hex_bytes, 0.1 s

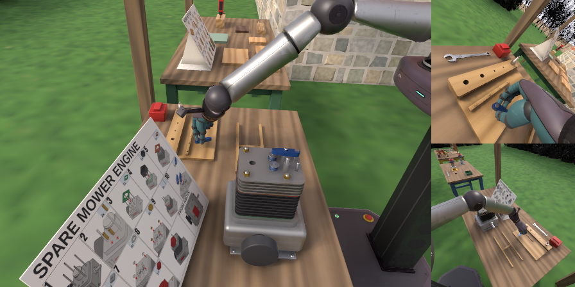R -39 575 819, 0 100 0, -37 0 93, 11, tips 15 33 125, 24 59 125, 6 60 126, -10 41 57, -22 41 51. Base. Camera 628, 1 59 81, 100 -3 0

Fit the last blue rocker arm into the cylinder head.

80180174D800800800FFA8008008008008008008008008007F58207F0800800800800800800
